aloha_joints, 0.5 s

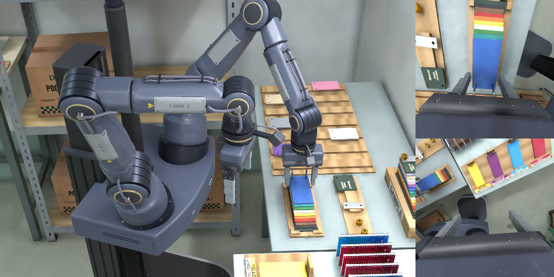R joints -20 0 -4 97 -19 89 17, 358 -226 313, 0 0 -100, 0 -100 0, 110. L joints -9 39 7 106 -34 46 -30, 439 114 45, -1 0 -100, -94 -33 0, 64. Torso joints 490. Base. Camera 651 -1148 1170, -29 74 -61, 94 34 -4
[-0.155, 0.675, 0.125, 1.854, -0.595, 0.809, -0.517, 0.58, -0.341, -0.005, -0.066, 1.698, -0.337, 1.549, 0.299, 1.00, 0.490, 0.000, 0.000, 0.000]

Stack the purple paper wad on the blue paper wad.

[-0.157, 0.535, 0.129, 1.867, -0.518, 0.915, -0.463, 0.58, -0.341, -0.005, -0.066, 1.698, -0.337, 1.549, 0.299, 1.00, 0.490, 0.000, 0.000, 0.000]
